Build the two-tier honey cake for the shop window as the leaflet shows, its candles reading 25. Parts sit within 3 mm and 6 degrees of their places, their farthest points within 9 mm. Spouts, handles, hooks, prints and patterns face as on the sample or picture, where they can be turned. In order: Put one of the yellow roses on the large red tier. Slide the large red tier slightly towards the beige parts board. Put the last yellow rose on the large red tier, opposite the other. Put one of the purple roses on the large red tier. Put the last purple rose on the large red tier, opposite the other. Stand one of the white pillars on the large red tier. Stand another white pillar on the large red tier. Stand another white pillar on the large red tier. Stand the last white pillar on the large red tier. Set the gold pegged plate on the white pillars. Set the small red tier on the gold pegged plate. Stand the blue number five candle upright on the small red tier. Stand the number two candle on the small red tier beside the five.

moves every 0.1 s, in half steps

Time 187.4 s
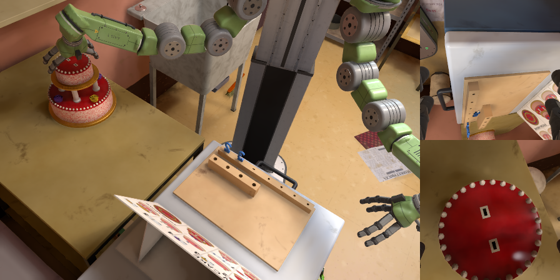C550 R391690495468586539579501561126t518417641i518583641m482584641r482416641e479664497 L639720365442581505457475413126t519574646i518426646m482426646r482574646e654675436

R574456459488494509500t500509506i500495503m500495503r500505503
R594484448484492509500t500504503i500495503m500495503r500507504
R600500444482494509500t500502501i500496503m500496503r500505503
R600512444482494507500t500501500i500496502m500495502r500504502
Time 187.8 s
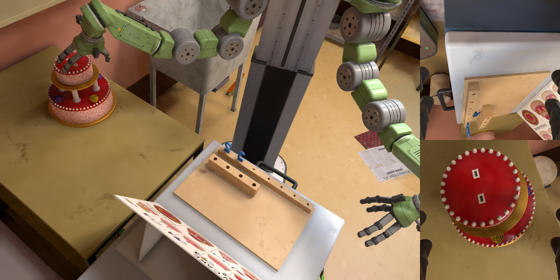C550 R408685485460587528576514564126t518423645i518578645m482578645r482424646e492670497 L639720365442581505457475413126t519574646i518426646m482426646r482574646e654675436

R598518446482492505500t500502501i500496502m500496502
R596522446480492503500t500501500i500494502m500494502r500506502
R596522446480492501500i500499501m500499501r500501500
R596522446480490497500t500501500r500499500
